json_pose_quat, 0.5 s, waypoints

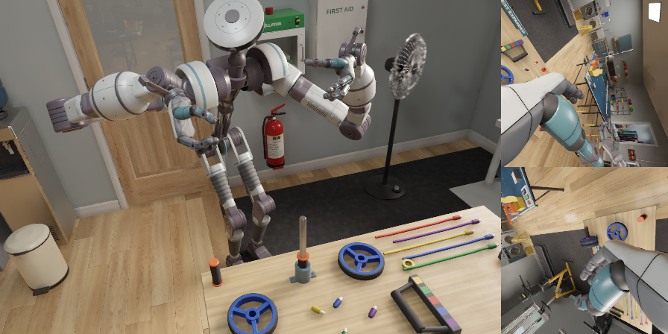R 653 -411 1359, 93 35 10, 23 -34 -91, 34, tips 21 31 153, 30 85 155, 6 85 154. L 609 18 1386, -14 -98 12, -88 18 43, 119, tips 21 14 152, 30 -130 154, 6 -130 154. Base. Camera 1427 -756 1774, -72 43 -54, 55 83 -8
{"right": {"position": [0.653, -0.411, 1.359], "rotation": [0.509, -0.617, 0.262, -0.540], "gripper": 0.034, "thumb": [0.021, 0.031, 0.153], "index": [0.030, 0.085, 0.155], "middle": [0.006, 0.085, 0.154]}, "left": {"position": [0.609, 0.018, 1.386], "rotation": [0.660, 0.537, -0.392, 0.351], "gripper": 0.119, "thumb": [0.021, 0.014, 0.152], "index": [0.030, -0.130, 0.154], "middle": [0.006, -0.130, 0.154]}, "base": [0.000, 0.000, 0.000]}

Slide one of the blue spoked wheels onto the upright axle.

{"right": {"position": [0.678, -0.325, 1.348], "rotation": [0.763, -0.404, 0.400, -0.308], "index": [0.030, 0.085, 0.154], "middle": [0.006, 0.086, 0.154]}}
